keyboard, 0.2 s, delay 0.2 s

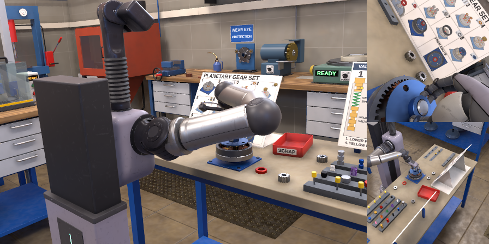R 155 376 1232, 0 100 -1, 46 1 89, 28, tips 13 18 105, 20 59 105, 5 59 105, -8 34 51. Base. Camera 1268, -2 24 97, 100 6 0

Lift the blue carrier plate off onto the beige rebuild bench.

> a3 r15 w2 x15 ring 0 0 -2
